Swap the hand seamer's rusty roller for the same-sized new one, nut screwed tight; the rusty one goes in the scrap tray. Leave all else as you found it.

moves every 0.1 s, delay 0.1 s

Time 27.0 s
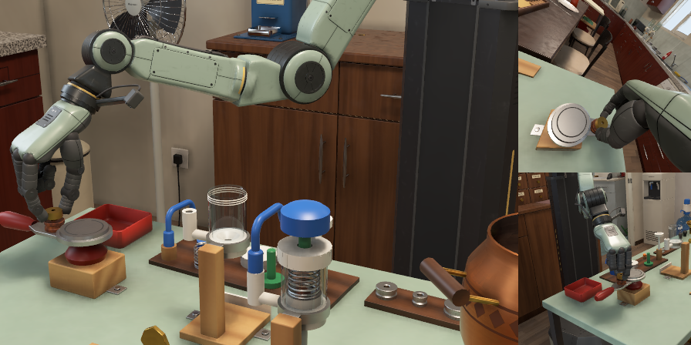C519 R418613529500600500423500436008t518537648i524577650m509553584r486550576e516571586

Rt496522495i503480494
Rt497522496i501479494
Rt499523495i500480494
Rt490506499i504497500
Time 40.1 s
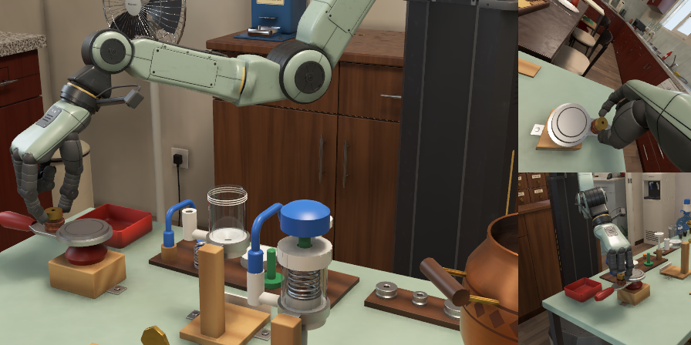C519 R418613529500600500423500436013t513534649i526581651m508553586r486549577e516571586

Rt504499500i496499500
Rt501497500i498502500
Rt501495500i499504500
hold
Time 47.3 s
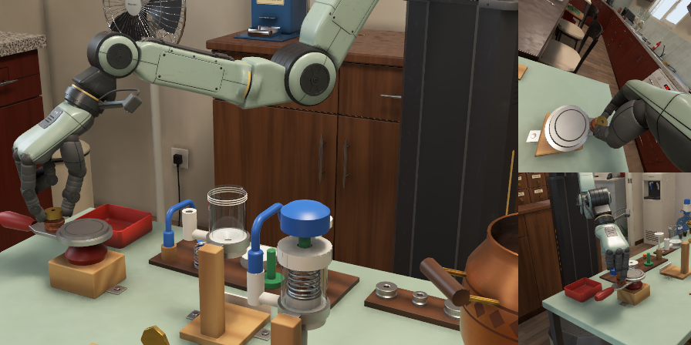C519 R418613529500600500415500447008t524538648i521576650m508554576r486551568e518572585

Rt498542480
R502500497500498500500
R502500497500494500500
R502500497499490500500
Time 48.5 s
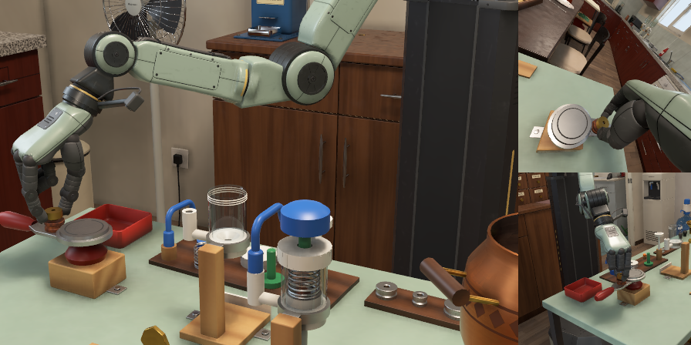C519 R418613529500600500420500440008t515538648i521577650m508554576r486551568e517571585

Rt507535485i508458480
R500499500t503516495i503481494
R501499499500499500500t499500500i499500500
Rt499500500i500501500
Ri500501500
Rt500500499
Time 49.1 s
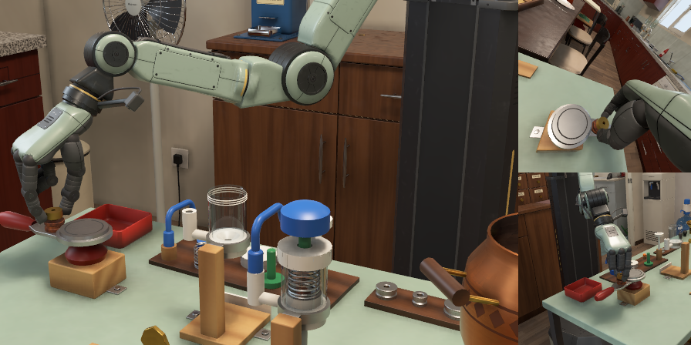C519 R418613529500600500421499439012t514536648i521579651m508554576r486551568e517571585

Rt501499499i500501499
Rt502493500i499505499m500499503r500499502
Rt504492501i499506499m500499507r500499506
Rt503495501i499503500m500500507r500497508
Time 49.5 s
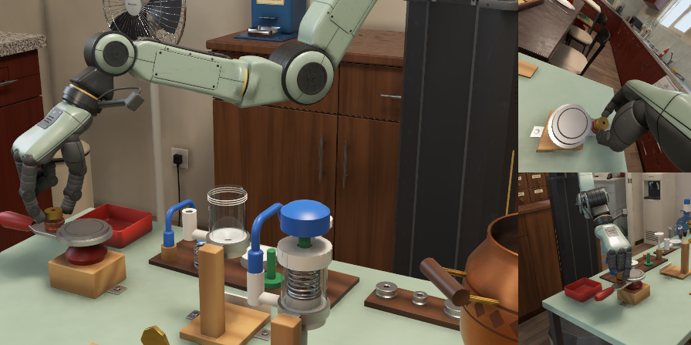C519 R418613529500600500421500439017t516532648i520583650m508553578r486551569e517571585

Rt503499501i500499500m500500507r500498508
Rm500500503
Rm500500503r500500503
Rm500500503
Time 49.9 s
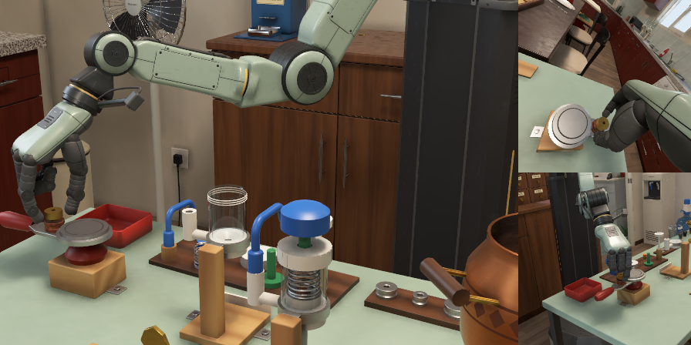C519 R418613529500600500421500439020t519529649i520584650m508553585r486548578e517571585

Rr500500501
Rm500500503
R500499500
R500498501
hold
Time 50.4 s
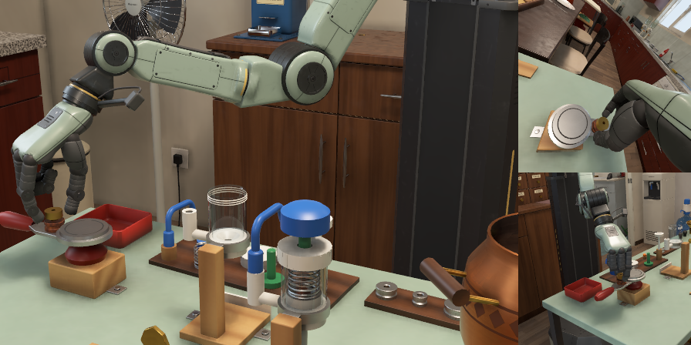C519 R418613529500600500421500439020t519529649i520583650m508553589r486548579e517571585

hold
Rt500501500
Rt500505500i500496500
Rt500505500
Rt500505500i500496500
Rt500504500i500496500
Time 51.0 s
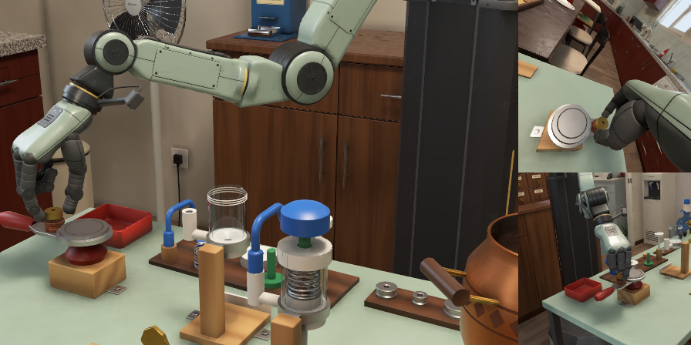C519 R418613529500600500421500439014t519533649i520581650m508553589r486548579e517571585

Rt500504500i500501500
Rt500501500i500498500
Rt501506498i501492498m500500499r500500499
Rt501511497i502486497m500500496r500500496
Rt501514496i502484496
Rm500500496r500500496
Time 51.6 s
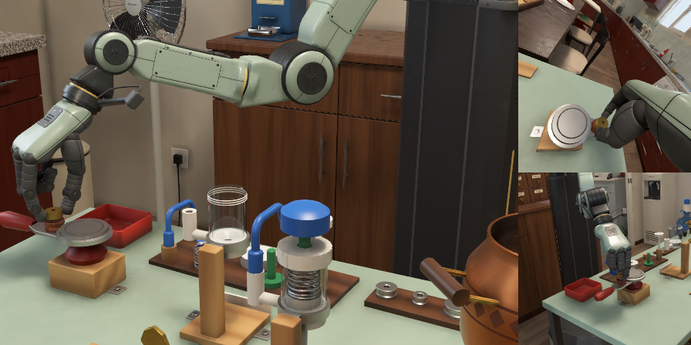C519 R418613529500600500421500439010t520537648i520579650m508553588r486548578e517571585

R500500500t501515496m500500496r500500497
Rt502515496m500500496r500501497
Rm500500496r500501497
hold
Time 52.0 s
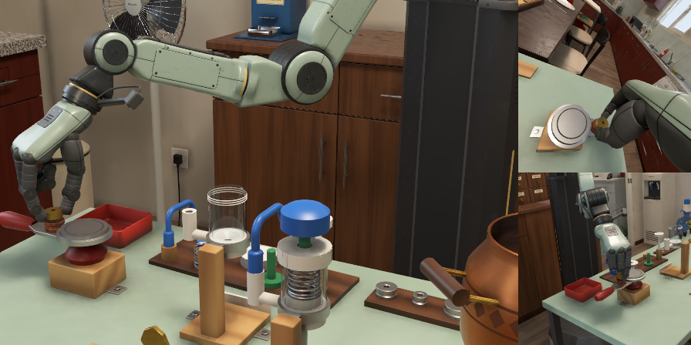C519 R418613529500600500421500439009t519537649i520578650m508553582r486549573e517571585

Rm500500496r500501497
hold
hold
Rm500501498r500501498
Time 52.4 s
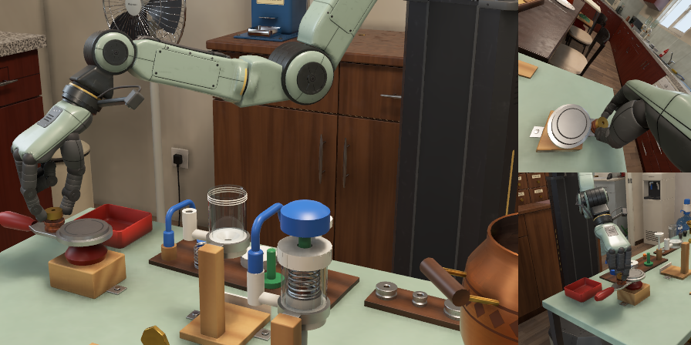C519 R418613529500600500421500439009t519537649i520578650m508553578r486550569e517571585

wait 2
Rt501511497i502489497m500500502r500499502
Rt500498500i500503500m500499503r500499503
Rt500495500i500505500m500499504r500499503
Rm500500503r500500503
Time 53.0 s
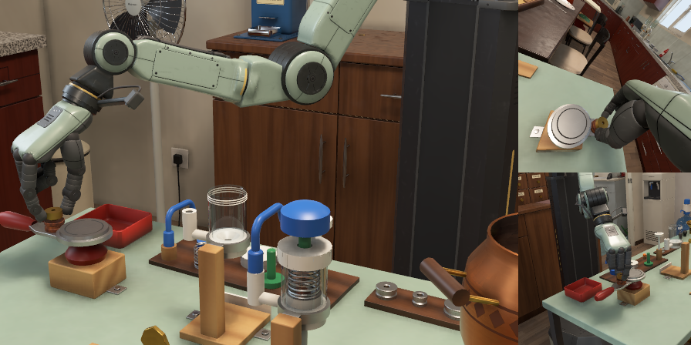C519 R418613529500600500421500439012t519535649i521580650m508553578r486550570e517571585

Rm500500503
Rr500500502
Rt500501500i500499500m500500502r500499502
Rt501506499i501494499
Rt501514498i501486498m500500502
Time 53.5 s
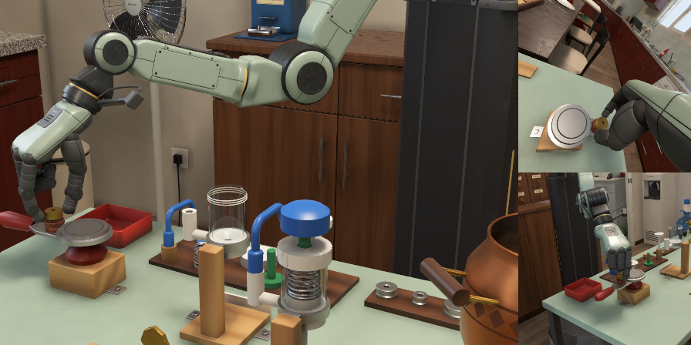C519 R418613529500600500421500439017t519532649i520583650m508553582r486550573e517571585

Rt502519496i502481496r500500501
Rt498518495i503482495
Ri504482495r500500501
Rt497518495
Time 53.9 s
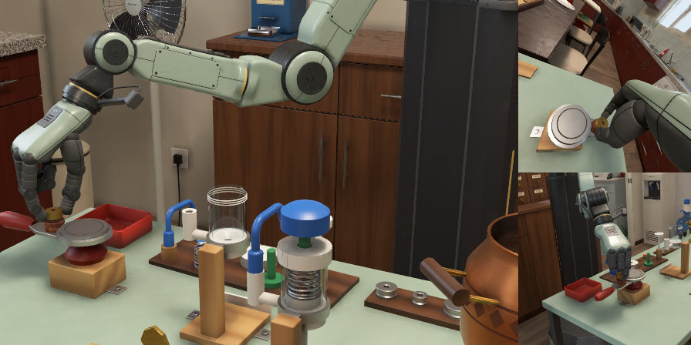C519 R418613529500600500421500439009t519537648i521578650m508553584r486549575e517571585

Rt498519495i504481494m500500501
Rt498520495i504481494
Rt499521495i504481494r500500501
Rt500522496i503480494
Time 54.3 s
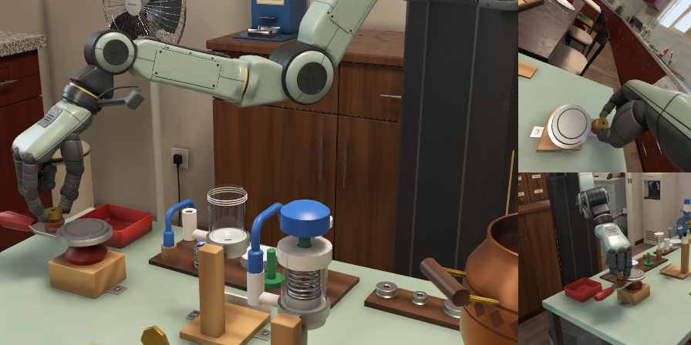C519 R418613529500600500421500439008t513538648i526577650m508553584r486549575e517571585

Rt502522496i501480494
Rt504521497i498481495
Rt498502500i503498500
Rt497499500i505501500
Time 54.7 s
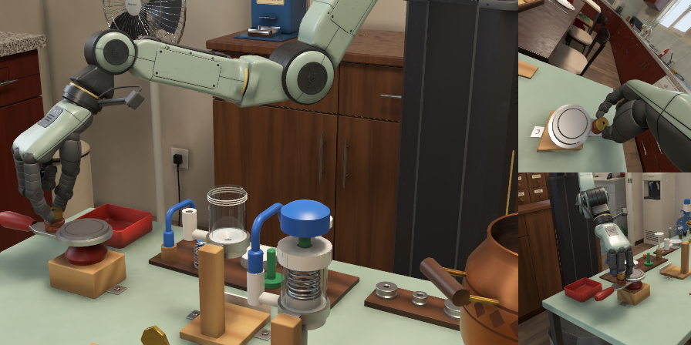C519 R418612529500600500421500439000t504544648i534571650m508553584r486549576e517571585

Rt496498500i505502500
R499500500t499496500i500504500
Rt507492500i493508500
Rt514491500i486509500
